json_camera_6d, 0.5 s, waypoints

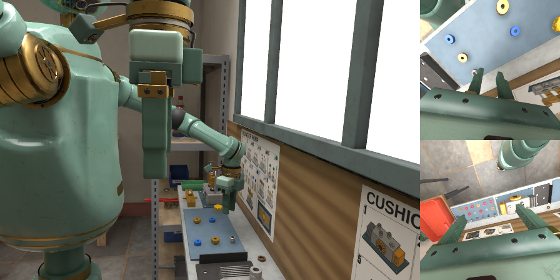R -57 14 315, -3 99 16, -10 -16 98, 110. L 66 238 967, -4 99 16, 58 -11 81, 29. Base. Camera 480, 3 -99 -16
{"right": {"position": [-0.057, 0.014, 0.315], "rotation": [-0.994, -0.015, -0.107, -0.103, -0.160, 0.982], "gripper": 0.110}, "left": {"position": [0.066, 0.238, 0.967], "rotation": [-0.816, -0.126, 0.564, 0.577, -0.108, 0.810], "gripper": 0.029}, "base": [0.000, 0.000, 0.000]}

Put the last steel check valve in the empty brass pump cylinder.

{"right": {"position": [-0.057, 0.014, 0.315], "rotation": [-0.994, -0.015, -0.106, -0.103, -0.161, 0.982], "gripper": 0.110}, "left": {"position": [0.074, 0.294, 0.919], "rotation": [-0.816, -0.126, 0.564, 0.577, -0.106, 0.810], "gripper": 0.029}, "base": [0.000, 0.000, 0.000]}
